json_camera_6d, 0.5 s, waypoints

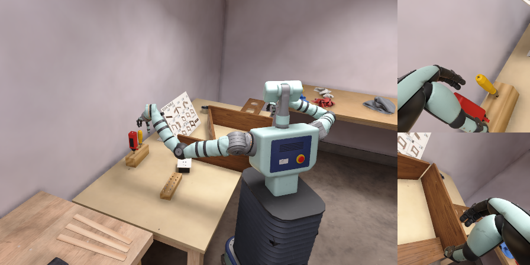R 495 -140 1935, -11 73 68, -27 -68 68, 48, tips 13 9 104, 18 70 105, 3 70 106. L -337 -26 1724, -6 81 58, 71 44 -54, 72, tips 13 3 104, 18 -81 105, 3 -82 105. Base. Camera 1787, 4 -88 -47
{"right": {"position": [0.495, -0.140, 1.935], "rotation": [-0.955, 0.107, -0.276, -0.273, -0.678, 0.683], "gripper": 0.048, "thumb": [0.013, 0.009, 0.104], "index": [0.018, 0.070, 0.105], "middle": [0.003, 0.070, 0.106]}, "left": {"position": [-0.337, -0.026, 1.724], "rotation": [0.698, -0.377, 0.608, 0.713, 0.444, -0.543], "gripper": 0.072, "thumb": [0.013, 0.003, 0.104], "index": [0.018, -0.081, 0.105], "middle": [0.003, -0.082, 0.105]}, "base": [0.000, 0.000, 0.000]}

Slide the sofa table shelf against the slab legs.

{"right": {"position": [0.495, -0.140, 1.935], "rotation": [-0.955, 0.105, -0.276, -0.272, -0.678, 0.683], "gripper": 0.049, "thumb": [0.013, 0.009, 0.104], "index": [0.017, 0.070, 0.105], "middle": [0.003, 0.070, 0.106]}, "left": {"position": [-0.158, -0.055, 1.763], "rotation": [0.839, -0.276, 0.469, 0.537, 0.560, -0.631], "gripper": 0.072, "thumb": [0.013, 0.003, 0.104], "index": [0.018, -0.081, 0.105], "middle": [0.004, -0.082, 0.105]}, "base": [0.000, 0.000, 0.000]}
